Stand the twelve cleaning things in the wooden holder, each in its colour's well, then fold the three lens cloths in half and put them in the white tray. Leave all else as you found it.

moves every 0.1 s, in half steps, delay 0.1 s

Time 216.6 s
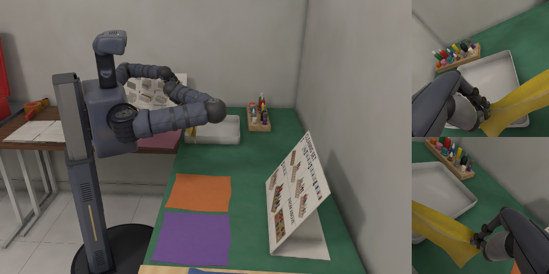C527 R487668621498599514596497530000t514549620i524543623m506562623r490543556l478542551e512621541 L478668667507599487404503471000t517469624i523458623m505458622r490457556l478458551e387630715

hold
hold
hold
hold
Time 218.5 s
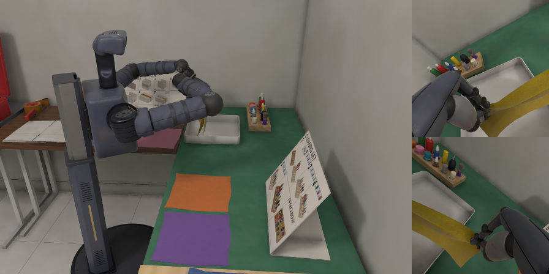C527 R499664638501599514599498511000t514549620i524543623m506562623r490543556l478542551e508619554 L499664685504599487401502489000t516469624i523458623m505458622r490457556l478458551e396631714

R543498539502510499500 L557496539502508499500
R543500539500510500500 L559498538502508499500
R544502538500510500500 L559502538500508500500
R544500538501508497500 L558502536500508500500
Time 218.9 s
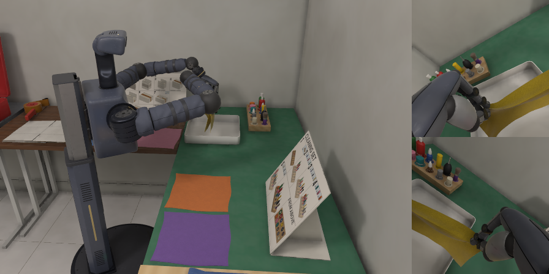C527 R508664646501599514600498504000t514549620i524543623m506562623r490543556l478542551e506620560 L511664693503599486400503496000t516469624i523458623m505458622r490457556l478458551e406630712

R544500538501508497500 L558500536502508499500
R544500538500508500500 L559500535502508499500
R545504535500510500500 L561502534502508499500m499508495
R545508532502510499500 L562506531502508499500
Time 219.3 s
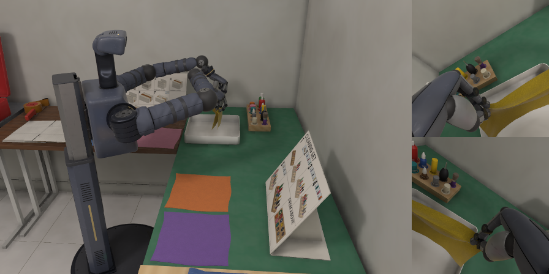C527 R518664655503599513600498497000t514549620i524543623m506562623r490543556l478542551e503620568 L524664701502599486400502503000t516469624i523458623m505458622r490457556l478458551e419631707

R550514524502506499500 L560514522500506500500
R555520514 L559520513
R553526503 L557526506502500499500
R548528497 L550528500
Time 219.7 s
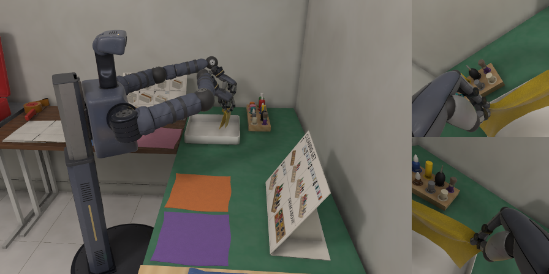C527 R527667659503599513600498494000t514549620i524543623m506562623r490543556l478542551e500622573 L535667706501599485400502507000t516469624i523458623m506458622r490457556l478458551e435632698

R538530496 L537532497
R525532498 L525532498
R512532499 L513532501
R504528499 L506528501
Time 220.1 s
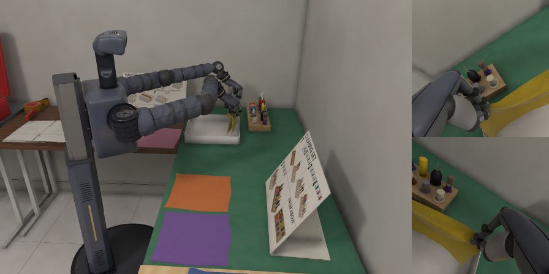C527 R536675659503599514600497494000t514549620i524543623m506562623r490543556l478542551e501626573 L544675705501599486400502507000t516469624i523458623m506458622r490457556l478458551e446633688

R500524500 L501522502
R499516498500502500500 L500516500
R499508498 L499510498
hold
